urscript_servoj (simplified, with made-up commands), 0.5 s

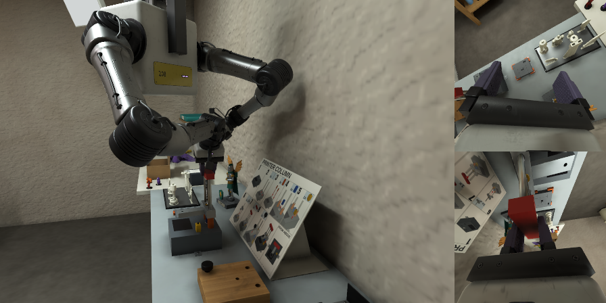R joints 45 26 -95 124 58 -73 -37, 210 8 264, -29 30 -91, -73 -69 0, 27. L joints 78 -14 144 141 -90 -59 65, 57 278 322, -65 -40 -64, -20 91 -37, 94. Torso joints 700. Camera 725 -807 505, -46 87 -18, 88 47 0
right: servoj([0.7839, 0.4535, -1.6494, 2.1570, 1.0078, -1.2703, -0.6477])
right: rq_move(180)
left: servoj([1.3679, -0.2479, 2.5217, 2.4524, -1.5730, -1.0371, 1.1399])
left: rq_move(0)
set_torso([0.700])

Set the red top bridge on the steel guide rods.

right: servoj([0.7709, 0.4540, -1.6586, 2.1330, 0.9951, -1.2522, -0.6649])
right: rq_move(254)
